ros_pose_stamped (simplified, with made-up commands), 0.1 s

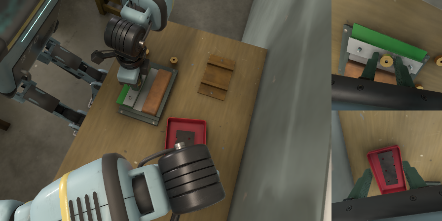R 622 -253 159, 1 0 -100, -97 -24 -1, 63. L 406 -7 50, 0 0 -100, -13 99 0, 33. Base. Camera 597 -279 663, -12 32 -94, 94 33 0
right_pose: {position: {x: 0.6216, y: -0.2525, z: 0.1593}, orientation: {x: -0.787, y: 0.617, z: -0.002, w: 0.002}}
right_gripper: {position: 0.0627}
left_pose: {position: {x: 0.4059, y: -0.0074, z: 0.0501}, orientation: {x: 0.067, y: -0.998, z: 0.000, w: 0.002}}
left_gripper: {position: 0.0331}
base: {forward: 0.0000, left: 0.0000, turn_left: 0.000}

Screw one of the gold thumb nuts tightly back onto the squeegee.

right_pose: {position: {x: 0.6216, y: -0.2525, z: 0.1591}, orientation: {x: -0.787, y: 0.617, z: -0.002, w: 0.002}}
left_pose: {position: {x: 0.4059, y: -0.0074, z: 0.0500}, orientation: {x: 0.079, y: -0.997, z: 0.000, w: 0.003}}
base: {forward: -0.0001, left: 0.0001, turn_left: 0.000}
